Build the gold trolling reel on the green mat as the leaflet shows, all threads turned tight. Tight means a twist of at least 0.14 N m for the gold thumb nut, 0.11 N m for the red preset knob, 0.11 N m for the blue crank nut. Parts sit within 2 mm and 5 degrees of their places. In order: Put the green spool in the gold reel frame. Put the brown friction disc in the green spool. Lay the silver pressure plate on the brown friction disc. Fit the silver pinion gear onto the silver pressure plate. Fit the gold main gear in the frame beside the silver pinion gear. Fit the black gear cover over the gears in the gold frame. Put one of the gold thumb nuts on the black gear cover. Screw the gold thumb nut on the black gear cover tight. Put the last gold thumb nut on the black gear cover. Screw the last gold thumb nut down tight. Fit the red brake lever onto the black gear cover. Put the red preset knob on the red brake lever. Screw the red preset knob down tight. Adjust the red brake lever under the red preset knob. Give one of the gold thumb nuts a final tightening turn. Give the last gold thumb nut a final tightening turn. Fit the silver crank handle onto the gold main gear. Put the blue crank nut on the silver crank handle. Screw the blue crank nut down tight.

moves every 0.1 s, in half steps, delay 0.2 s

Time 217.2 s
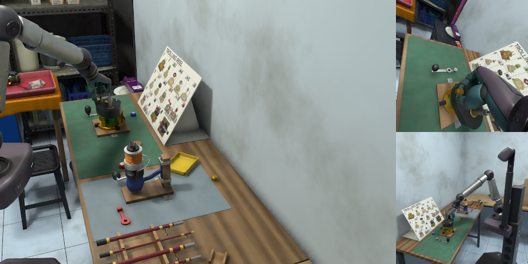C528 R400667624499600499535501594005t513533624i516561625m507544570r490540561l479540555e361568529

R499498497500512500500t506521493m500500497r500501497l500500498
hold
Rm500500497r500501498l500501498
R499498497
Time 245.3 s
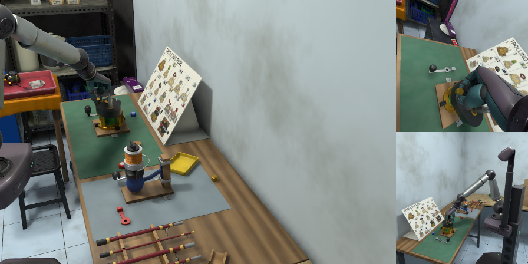C528 R401667624500600500543500590005t513533624i516562625m506544572r490541564l479539557e358568531

Ri504478492m500500497l500500498
Rm500500497r500500497l500500498
Rt506520493m500500497r500500497l500500498
hold
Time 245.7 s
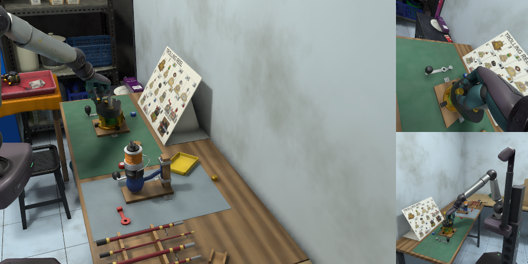C528 R401667624500600500549500587005t513533624i518561626m506544568r491541561l479539555e356568532

Rt506521492m500500497r499501497l500501498
R497498497
Rm500500497
R497498497500502500500m500501498r500501499l500501499
R498498499500508500500
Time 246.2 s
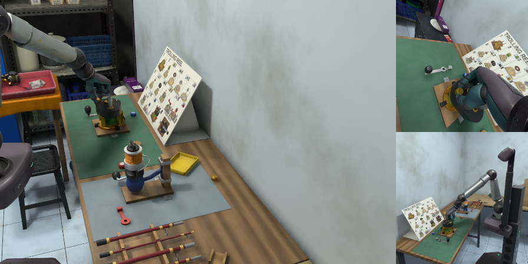C528 R401667624500600500549500587005t514533624i519561626m506544565r490541557l479540552e356568531

R498498499500516500500t507520493r500501499l500501499
R498498499500520500500
R498498499500522500500
R499498497500524500500
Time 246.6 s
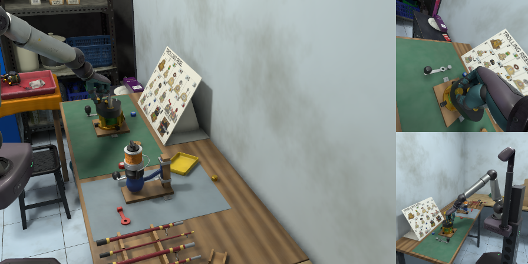C528 R401667624500600500554500584005t514533624i519561626m506545563r490542556l478541551e354568533

R499498497500522500500t509521492r500501499
R499498497500516500500
hold
Rt511521492
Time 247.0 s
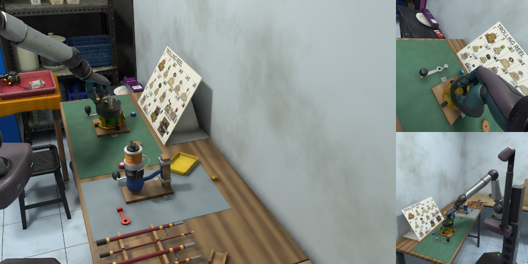C528 R401667624500600501564500577005t513533624i519561626m506545563r490543556l478541551e350568535

hold
Rt513521492
hold
hold
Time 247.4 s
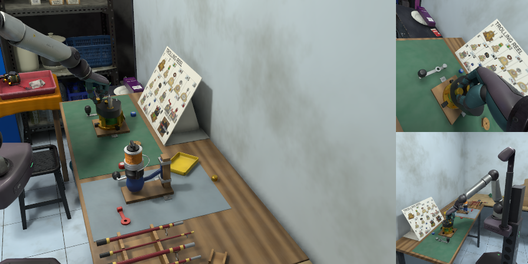C528 R401667624500600500566500575005t513533624i520561626m506545563r490543556l478541551e350568535

R498498499500508500500
R498498499500514500500
hold
hold
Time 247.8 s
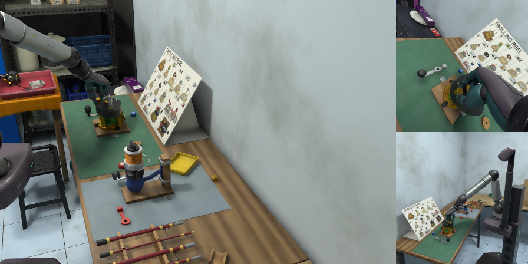C528 R401667624500600500568500573005t513533624i520561626m506545563r490543556l478541551e349568535

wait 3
Rt507511497i499488496
Rt500501500i500500501
Rt500498500i500502500
Rt500496500i501504500
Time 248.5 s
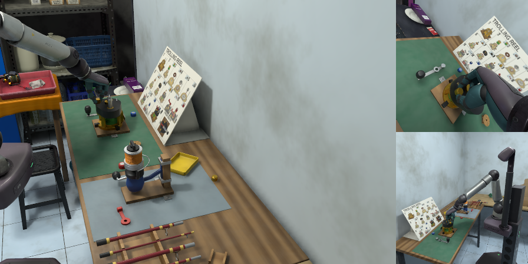C528 R401667624500600500570500572006t513532624i519561626m506545563r490543556l478541551e348568536

Rt502492500i500508499m500499503r500499502l500499501
Ri497508499m500499507r500497503l501497503
Rt502496500i497505499m500498507r500498506l501498505
Ri497501500m500499507r500499504
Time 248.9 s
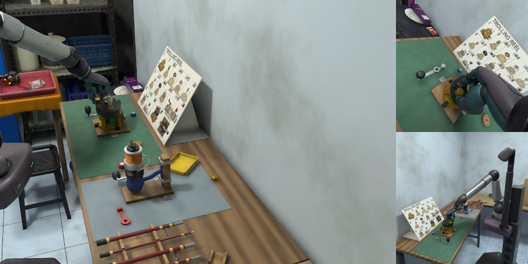C528 R401667624500600500570500571015t514526624i519567626m506544564r490542557l478541551e348568536

Rt501501500i498499500m500500505r500500503l500500502
Rr500500502l500501503
Rr500500502
Rr500500502
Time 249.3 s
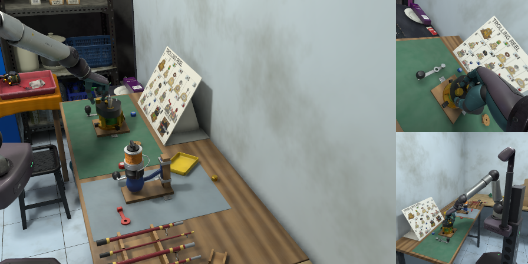C528 R401667624500600500570500571017t515524624i516570625m506543573r490541562l478539556e348568536

Rm500500501r500500502l500500502
Rr500500502
R499486497r500500502
R499464496l501499500
R510436488500502500500t500499500i500501500
